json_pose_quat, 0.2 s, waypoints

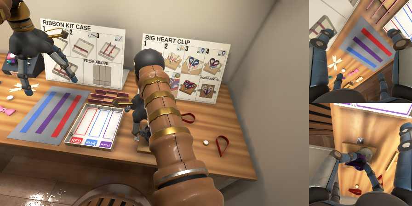R 378 -113 68, -4 -8 -100, 85 -53 0, 36, tips 0 -28 179, 135 0 166, 0 27 179, -135 0 167. L 479 341 159, 0 0 -100, 0 -100 0, 195, tips 0 110 179, 110 0 179, 0 -110 179, -110 0 179. Camera 67 -150 569, 67 7 -74, 19 -98 8
{"right": {"position": [0.378, -0.113, 0.068], "rotation": [0.022, 0.874, 0.484, -0.038], "gripper": 0.036, "thumb": [0.000, -0.028, 0.179], "index": [0.135, 0.000, 0.166], "middle": [0.000, 0.027, 0.179], "ring": [-0.135, 0.000, 0.167]}, "left": {"position": [0.479, 0.341, 0.159], "rotation": [0.000, -1.000, 0.000, 0.001], "gripper": 0.195, "thumb": [0.000, 0.110, 0.179], "index": [0.110, 0.000, 0.179], "middle": [0.000, -0.110, 0.179], "ring": [-0.110, 0.000, 0.179]}}

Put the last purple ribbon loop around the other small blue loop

{"right": {"position": [0.378, -0.113, 0.065], "rotation": [0.020, 0.873, 0.486, -0.036], "gripper": 0.021, "thumb": [0.000, -0.025, 0.177], "middle": [0.000, 0.022, 0.177]}, "left": {"rotation": [0.000, -1.000, 0.000, 0.000]}}
